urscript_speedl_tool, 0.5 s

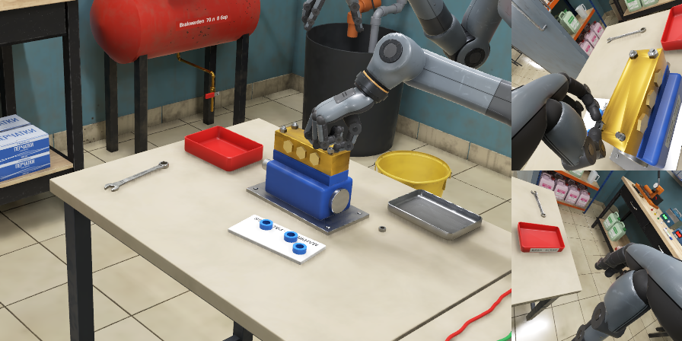R 207 524 1914, 0 100 0, -100 0 3, 96, tips 17 -13 122, 29 106 123, 6 107 125, -18 107 121. L 174 642 1458, 1 100 0, 100 -1 9, 0, tips 15 -34 108, 25 -57 109, 6 -44 68, -13 -40 60. Base. Camera 787, 2 43 90, 100 -5 0

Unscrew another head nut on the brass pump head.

speedl(in_tool([0.000, 0.000, 0.000, 0.00, 0.00, 0.00]), a=5) # right
rq_move(0) # right
set_thumb([0.000, 0.000, 0.000]) # right
set_index([0.000, 0.000, 0.000]) # right
set_middle([0.000, 0.000, 0.000]) # right
set_ring([0.000, 0.000, 0.000]) # right
speedl(in_tool([0.005, -0.002, 0.002, -0.01, 0.00, 0.96]), a=5) # left
rq_move(229) # left
set_thumb([0.001, 0.011, 0.000]) # left
set_index([0.000, -0.014, 0.002]) # left
set_middle([0.000, 0.000, 0.006]) # left
set_ring([0.000, 0.000, 0.006]) # left
set_base([0.000, 0.000, 0.000])
